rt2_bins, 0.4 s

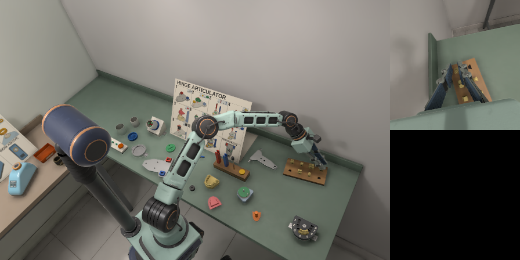R 698 -264 66, 18 -58 -80, -96 -29 0, 18. Base. Camera -72 -551 1191, 36 58 -73, 72 -67 -18

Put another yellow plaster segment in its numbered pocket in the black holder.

0 128 128 121 128 128 128 222 128 128 128
